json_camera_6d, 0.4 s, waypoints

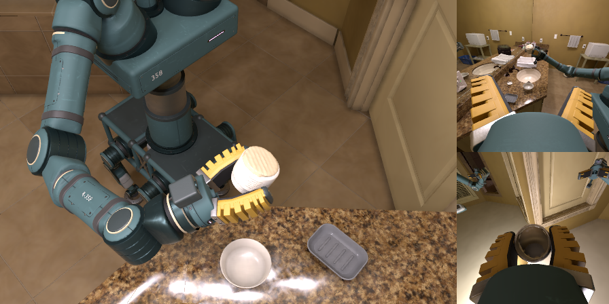R 35 34 583, 89 -44 -12, -32 -78 54, 49. L 300 -367 770, -55 72 -42, -83 -40 39, 87. Camera 890, 2 -57 -82
{"right": {"position": [0.035, 0.034, 0.583], "rotation": [0.335, 0.440, 0.833, -0.315, -0.781, 0.539], "gripper": 0.049}, "left": {"position": [0.300, -0.367, 0.770], "rotation": [-0.112, -0.567, -0.816, -0.827, -0.402, 0.393], "gripper": 0.087}}

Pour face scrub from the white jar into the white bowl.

{"right": {"position": [0.033, 0.114, 0.698], "rotation": [0.340, 0.435, 0.834, -0.311, -0.785, 0.536], "gripper": 0.040}, "left": {"position": [0.301, -0.366, 0.770], "rotation": [-0.112, -0.566, -0.817, -0.827, -0.403, 0.392], "gripper": 0.087}}
